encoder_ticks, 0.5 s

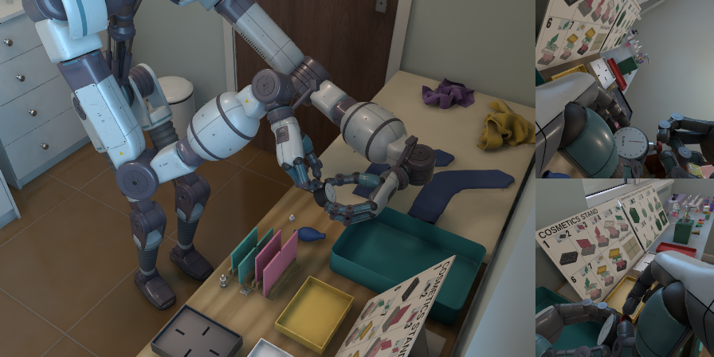R joints 46 0 -37 114 -30 -105 97, 703 28 948, 50 27 -82, 46 -89 -1, 3, tips 24 40 133, 27 72 136, 9 54 81. L joints 65 19 -29 54 113 -93 10, 735 53 912, -76 -65 -1, -62 74 26, 47, tips 23 -23 153, 30 -93 154, 6 -89 154. Torso joints 479. Camera 1277 -725 1769, -53 54 -65, 72 70 0
2571,2045,1628,3344,1709,850,3151,3,24,40,133,27,72,136,9,54,81,2792,2261,1716,2665,3334,993,2160,47,23,-23,153,30,-93,154,6,-89,154,479

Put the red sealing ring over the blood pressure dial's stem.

2569,2044,1627,3336,1708,859,3155,0,25,44,132,28,69,134,9,54,81,2792,2261,1716,2666,3334,993,2160,33,26,-62,142,29,-66,148,6,-78,151,479
